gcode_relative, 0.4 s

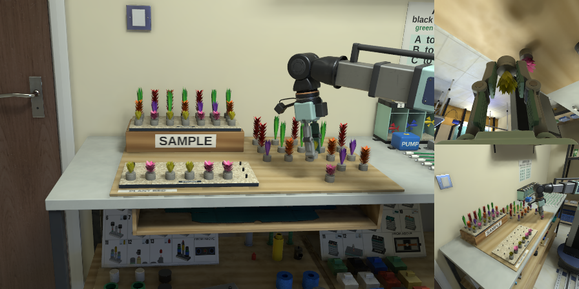R 445 -388 103, -15 15 -98, -71 -71 0, 26. Base. Camera 836 690 445, -11 -95 -29, -99 11 3

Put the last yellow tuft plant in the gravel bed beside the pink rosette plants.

G91 G1 X91.3 Y0.4 Z4.1 A0.0 B0.0 C0.0 S19.9
